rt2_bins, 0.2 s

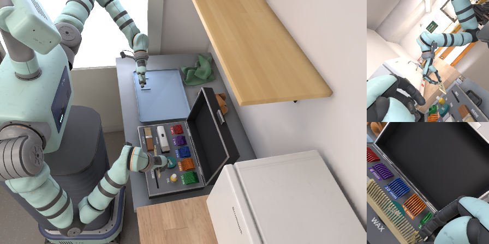R 414 -111 125, 3 8 -100, 95 29 5, 0, tips 13 33 104, 18 45 105, 3 43 106. L 327 252 192, 9 -46 -88, -18 86 -47, 30, tips 13 -10 91, 13 -68 92, 5 -37 62. Base. Camera 381 -592 1061, 11 60 -79, 99 -3 12

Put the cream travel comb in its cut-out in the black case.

0 127 121 112 124 130 120 255 128 128 128 128 128 128 128 128 128 128 128 128 128 128 128 160 128 128 128 128 128 128 128 128 128 128 128 128
